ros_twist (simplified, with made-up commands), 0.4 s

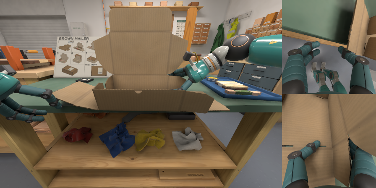R 569 -113 878, 28 73 -62, 94 -6 35, 46, tips 0 -32 144, 12 32 146, -12 31 147. L 438 286 850, 46 -35 -81, 13 -88 45, 47, tips 0 33 146, 12 -32 147, -12 -32 147. Base. Head 0 24. Camera 195 0 1012, 91 0 -41, 0 -100 0

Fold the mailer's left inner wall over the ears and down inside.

right_twist: {linear: {x: 0.000, y: 0.000, z: 0.000}, angular: {x: 0.00, y: 0.00, z: 0.00}}
right_gripper: {position: 0.055}
right_thumb: {thumb_x: 0.000, thumb_y: 0.001, thumb_z: 0.003}
right_index: {index_x: 0.000, index_y: 0.000, index_z: 0.002}
right_middle: {middle_x: 0.000, middle_y: 0.000, middle_z: 0.000}
left_twist: {linear: {x: -0.005, y: -0.072, z: 0.152}, angular: {x: 0.14, y: 0.01, z: 0.02}}
left_gripper: {position: 0.048}
left_thumb: {thumb_x: 0.000, thumb_y: 0.001, thumb_z: -0.003}
left_index: {index_x: 0.000, index_y: 0.000, index_z: 0.000}
left_middle: {middle_x: 0.000, middle_y: 0.000, middle_z: 0.000}
cmd_vel: {linear: {x: 0.000, y: 0.000}, angular: {z: 0.000}}
head: {pan: 0.00, tilt: 0.00}
